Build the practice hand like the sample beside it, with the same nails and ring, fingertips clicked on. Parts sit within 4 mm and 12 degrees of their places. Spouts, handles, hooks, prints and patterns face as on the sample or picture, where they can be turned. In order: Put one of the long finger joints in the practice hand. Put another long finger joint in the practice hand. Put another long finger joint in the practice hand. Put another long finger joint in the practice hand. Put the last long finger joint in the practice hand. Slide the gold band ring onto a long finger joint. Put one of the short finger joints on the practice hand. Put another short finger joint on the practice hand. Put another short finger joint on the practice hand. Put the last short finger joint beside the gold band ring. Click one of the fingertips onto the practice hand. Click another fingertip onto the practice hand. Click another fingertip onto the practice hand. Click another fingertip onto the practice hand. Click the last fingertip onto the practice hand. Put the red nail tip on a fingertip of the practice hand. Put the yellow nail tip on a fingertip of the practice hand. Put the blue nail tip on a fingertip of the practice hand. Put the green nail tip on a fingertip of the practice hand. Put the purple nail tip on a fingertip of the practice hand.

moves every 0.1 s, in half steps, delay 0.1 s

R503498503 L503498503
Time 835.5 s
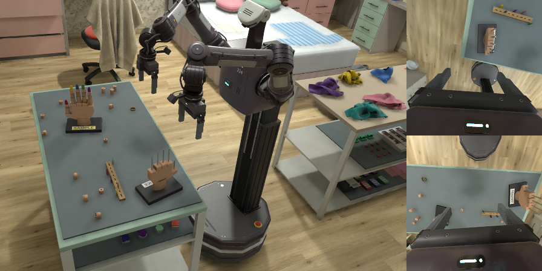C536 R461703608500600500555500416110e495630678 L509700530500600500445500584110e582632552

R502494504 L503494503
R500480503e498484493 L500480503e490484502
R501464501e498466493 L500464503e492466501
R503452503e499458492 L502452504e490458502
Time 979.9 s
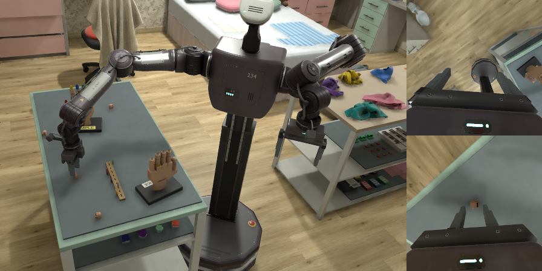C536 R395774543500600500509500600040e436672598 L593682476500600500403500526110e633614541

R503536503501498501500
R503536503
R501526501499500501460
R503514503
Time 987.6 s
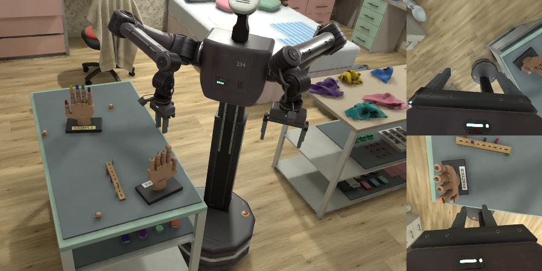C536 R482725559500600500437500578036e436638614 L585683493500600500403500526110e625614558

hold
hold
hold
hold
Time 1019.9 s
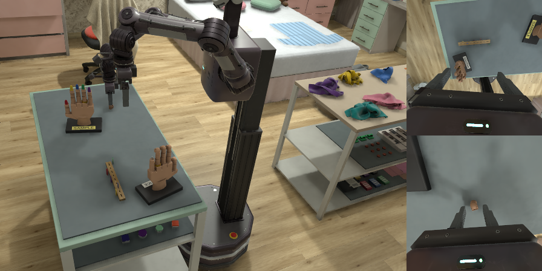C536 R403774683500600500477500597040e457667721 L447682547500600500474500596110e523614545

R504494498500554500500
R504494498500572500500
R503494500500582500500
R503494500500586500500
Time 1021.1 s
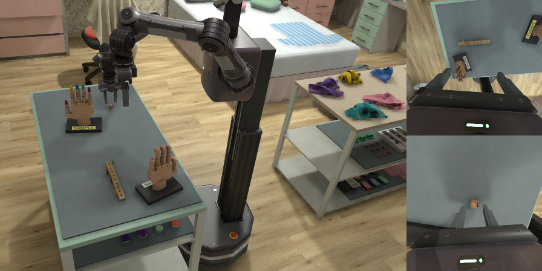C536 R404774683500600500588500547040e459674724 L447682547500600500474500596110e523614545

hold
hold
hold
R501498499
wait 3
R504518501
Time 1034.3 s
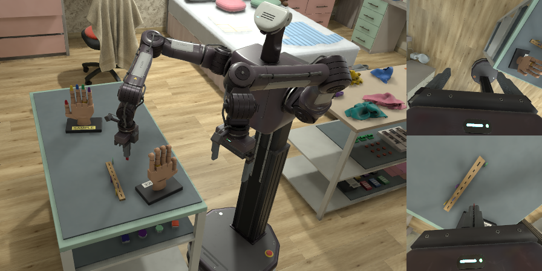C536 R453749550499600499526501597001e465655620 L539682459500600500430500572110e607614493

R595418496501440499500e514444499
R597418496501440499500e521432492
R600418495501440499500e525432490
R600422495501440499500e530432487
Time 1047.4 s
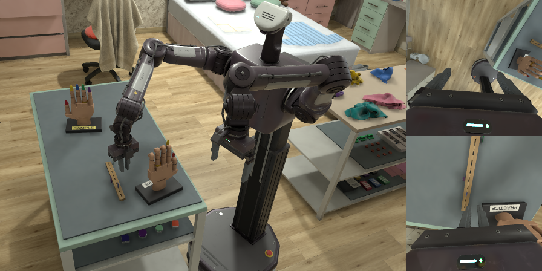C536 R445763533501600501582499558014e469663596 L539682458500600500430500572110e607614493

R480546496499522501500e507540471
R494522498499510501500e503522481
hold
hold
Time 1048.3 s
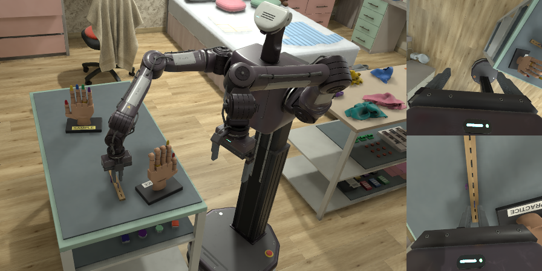C536 R441772531500600500590500544014e470669593 L539682458500600500430500572110e607614493

R503530503
R501520501500502500486
R503510503500500500500
hold
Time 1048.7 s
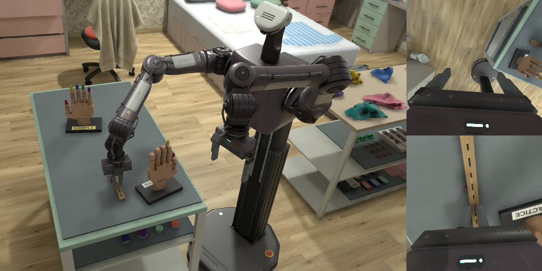C536 R441778532500600500591500540014e470672591 L539682458500600500430500572110e607614493

hold
R503498503
hold
R503494503500498500500
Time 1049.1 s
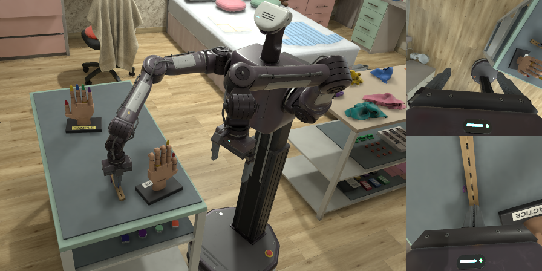C536 R441778532500600500591500541001e470672591 L539682459500600500430500572110e607614493

R510462504500490500500
R520426504500478500500
R537404509500460500500
R550394513500444500500e499422528
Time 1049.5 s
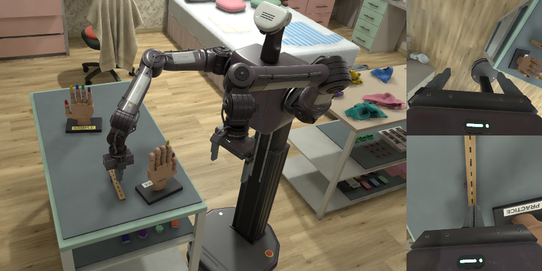C536 R445764532500600500583500556001e468663597 L539682458500600500430500572110e607614493

R556390512500436500500e506420527
R554392511500434500500e510428525
R554392511501436499500e515432519
R556392509501436499500e519434517
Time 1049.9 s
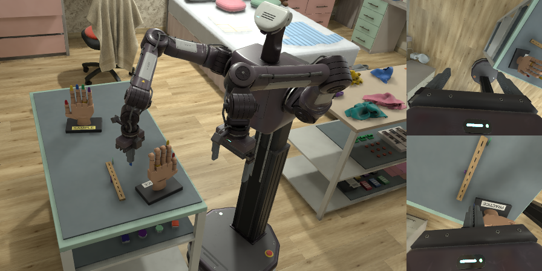C536 R457740535500600500546500589001e470645604 L539682459500600500430500572110e607614493

R556394509501434499500e522438517
R557400511501430499500e525442514
R563426513500424500500e523452513
R569458513500420500500e519466509
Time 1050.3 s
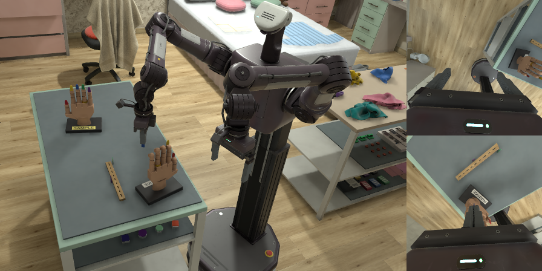C536 R470720537499600500493500600001e475632610 L539682459500600500430500572110e607614493

R566484513501422499500e514478502
R560502511501428499500
R546518509500446500500
R529524507500466500500
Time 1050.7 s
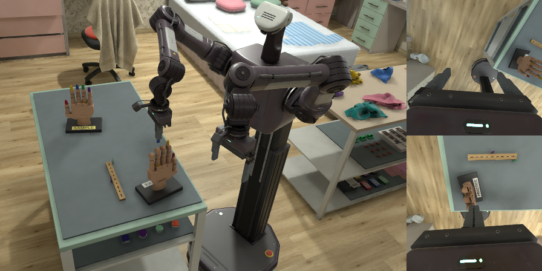C536 R482720539499600500444500583001e477629611 L539682458500600500430500572110e607614493

R514516505500484500500
hold
hold
hold
hold
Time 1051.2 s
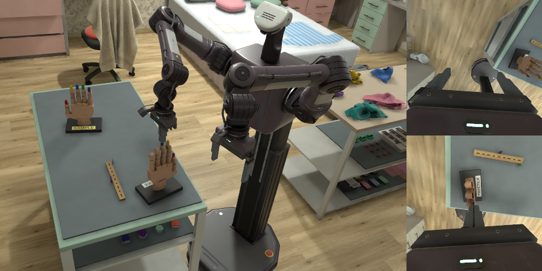C536 R484722539499600500438500579001e477630611 L539682458500600500430500572110e607614493

hold
R499498501
hold
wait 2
R503500500500498500500
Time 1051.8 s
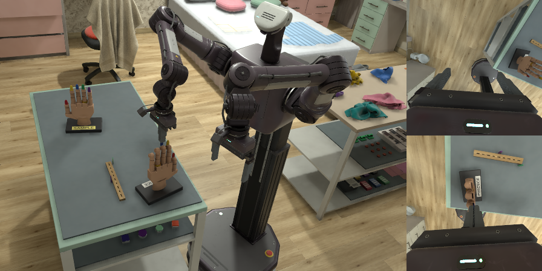C536 R484722539500600500438500579001e477630611 L539682458500600500430500572110e607614493

R504502498
R503504500
R501510501
R501522501
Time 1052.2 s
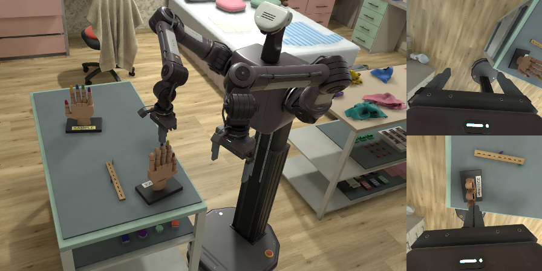C536 R484723539500600500438499578001e477630610 L539682458500600500430500572110e607614493

R500532503
R500524503
hold
hold
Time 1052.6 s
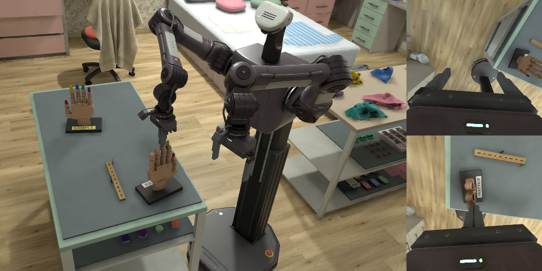C536 R484725539499600500438500578001e476631609 L539682459500600500430500572110e606614493

R501510501
R501502501501500499513
R501500501
hold
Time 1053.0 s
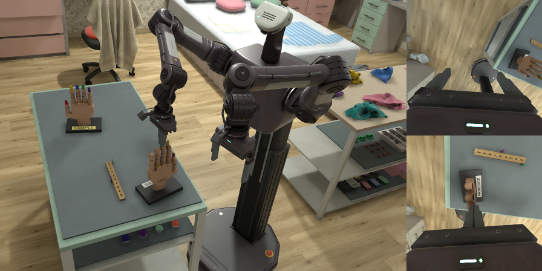C536 R484725539500600501438500578005e476631609 L539682458500600500430500572110e606614493

hold
R502494504
R495472509499506501500
R482456514499518501500
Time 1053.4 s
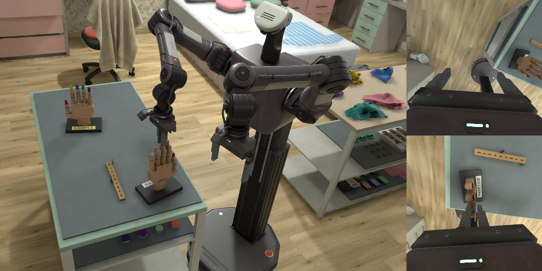C536 R483723539500600500439500579014e476631611 L539682458500600500430500572110e607614493

R456466528500544500500e499494528
R432490541500568500500e489510536
R422530546500576500500e478530534
R424566547500576500500e472546526
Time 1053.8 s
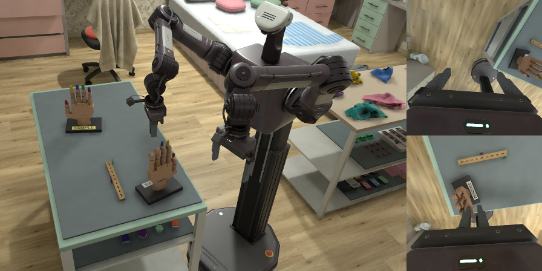C536 R470722546500600500480500598014e474633619 L539682458500600500430500572110e607614493

R425584546500576500500e472554523
R425588546500576500500e474556520
R425588546500576500500
R425588546500576503500e477568514
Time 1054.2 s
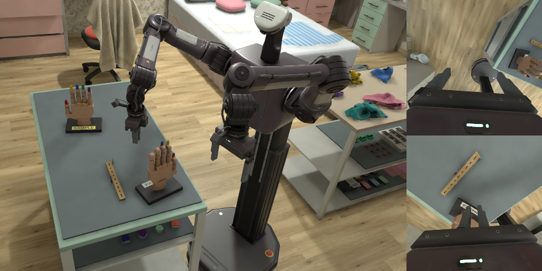C536 R453741556501600500538500593014e468645625 L539682459500600500430500572110e607614493

R425588546500576503500e479572511
R426588544499576501500e483576507
R429584541499572501500
R436578539500566500500
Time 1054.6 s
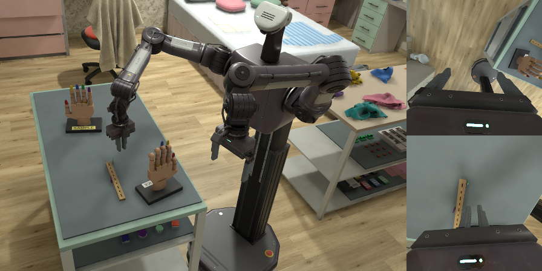C536 R436761566500600500583500557014e464661628 L539682459500600500430500572110e607614493

R454560528499548501500
R474542517500530503500
R489520506500514503500
hold
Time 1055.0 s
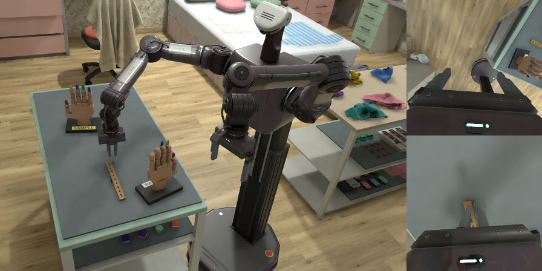C536 R428772571500600500594500533014e464667626 L538682459500600500430500572110e607614493

R504496501500500500500
R504496501
R503500500
R503514500500502500500
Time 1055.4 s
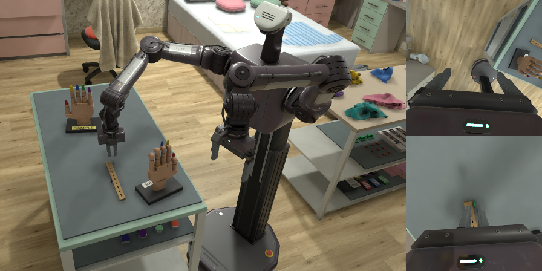C536 R428772571500600500595500533014e464667626 L539682459500600500430500572110e607614493

R504526501500506500500
R504526501
R504520501500502500486
R503510500
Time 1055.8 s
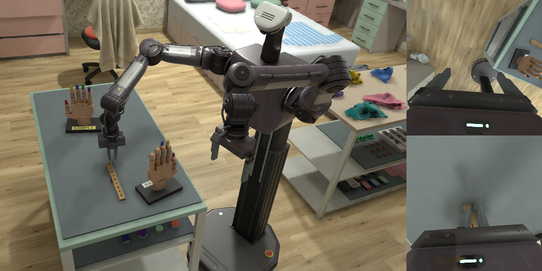C536 R428777571500600500595500530014e464670625 L538682459500600500430500572110e607614493

hold
hold
R504492501499498501500
R511468496499490501500
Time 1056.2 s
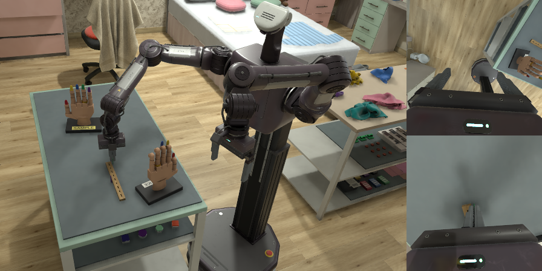C536 R428778571500600500595500530001e464670625 L539682459500600500430500572110e607614493

R522440487500478500500
R542422471500456500500e502456494
R563418459500436500500
R572414452501426501500
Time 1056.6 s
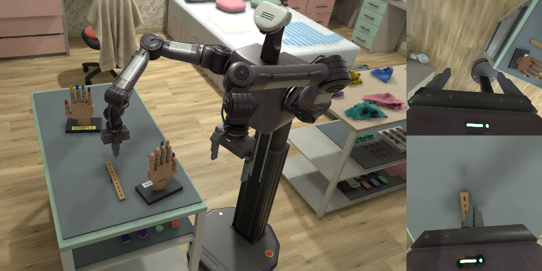C536 R437762565500600499581500559001e464661627 L538682459500600500430500572110e607614493

R573414450500422500500
R572414452501422499500
R571416453501424499500e512448465
R572414452500424500500
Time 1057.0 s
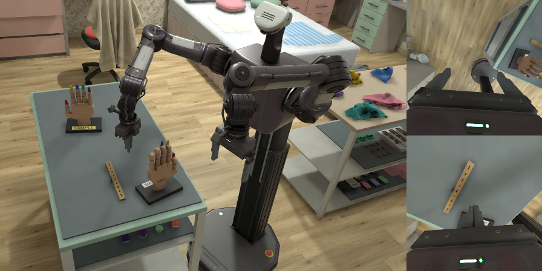C536 R452743554500600500533500594001e466650623 L539682459500600500430500572110e607614493

R572414452500424500500
R575414452501424499500e524442455
R572418452501424499500e534430453
R567436455500428500500e534442455
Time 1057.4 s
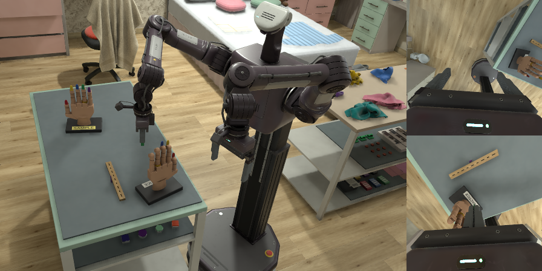C536 R468725543500600500475500597001e472637615 L539682459500600500430500572110e607614493

R561460461500434500500
R548490470500450500500
R530512481499468499500
R514514493499484499500
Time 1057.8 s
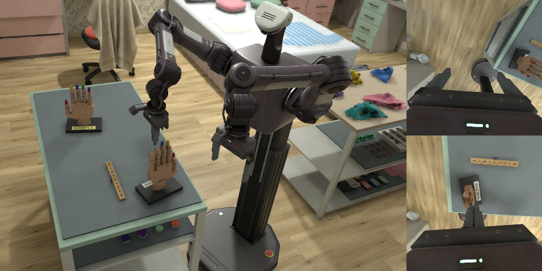C536 R478721535500600500440500580001e476632608 L539682458500600500430500572110e607614493

R503504500
hold
hold
R503498500500498500500
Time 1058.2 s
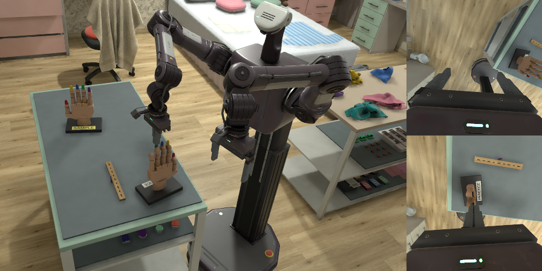C536 R479722535500600500438500579001e476632608 L539682459500600500430500572110e607614493

R503500497500494500500
R501504499
R501510501
R501522501
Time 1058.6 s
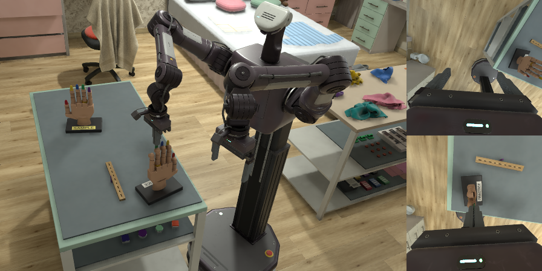C536 R479723534500600500436500577001e475633607 L539682458500600500430500572110e607614493

R502532504
R500524503
hold
hold
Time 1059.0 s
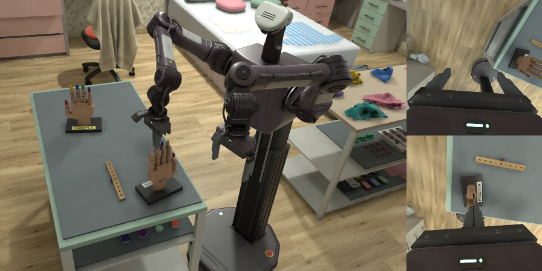C536 R479725535500600499436500577001e475634606 L539682459500600500430500572110e606614493

hold
R501508501
R501502501501500499513
R501500501
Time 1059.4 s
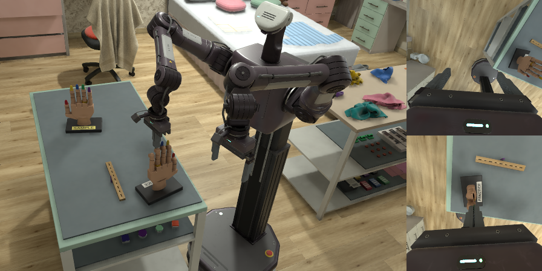C536 R479725535500600500436500577001e475634606 L539682458500600500430500572110e606614493

hold
R503500503499500501500
hold
R501498501
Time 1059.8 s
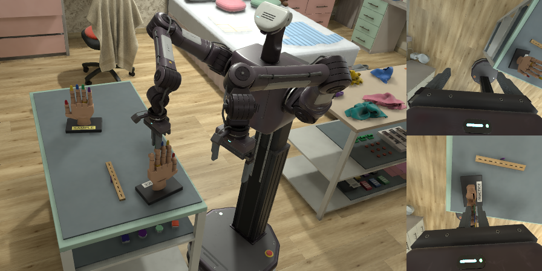C536 R479726535500600500436500577014e475634606 L539682458500600500430500572110e607614493

R500494503
R496474502500506500500
R488456505500516500500
R466464508500538500500e505490507
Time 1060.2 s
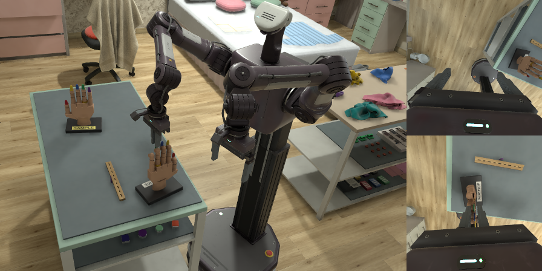C536 R477721535500600500441500580014e476632608 L539682458500600500430500572110e607614493

R445486510500560500500e497504503
R438520509500566500500e486524498
R438552509500564500500e480538493
R437578511500568500500
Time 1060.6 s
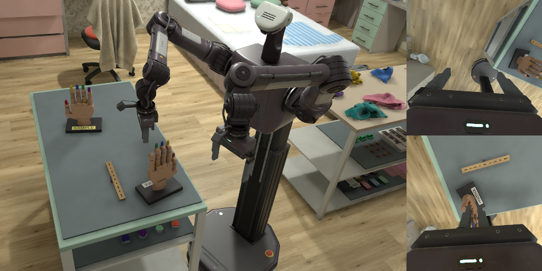C536 R464724536501600500484500599014e473636609 L539682458500600500430500572110e607614493

R436590512499572501500
R436596512500572503500
R434594511500572500500
R434596511500572500500
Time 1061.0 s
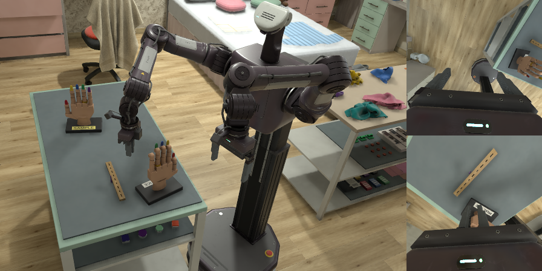C536 R449745538501600500539499592014e468650606 L539682459500600500430500572110e607614493

R434594511499572501500
R441588509499568501500
R447578509499560501500e502558467
R463562505499542501500
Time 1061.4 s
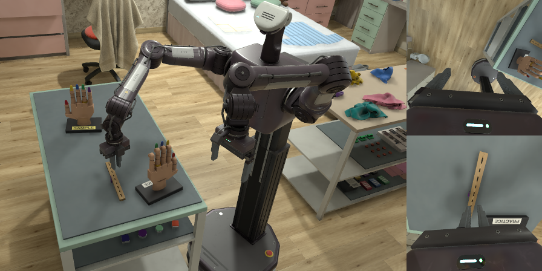C536 R435766541501600500580499561014e467664602 L538682459500600500430500572110e607614493

R478542504500526503500
R492520503501512501500
hold
hold
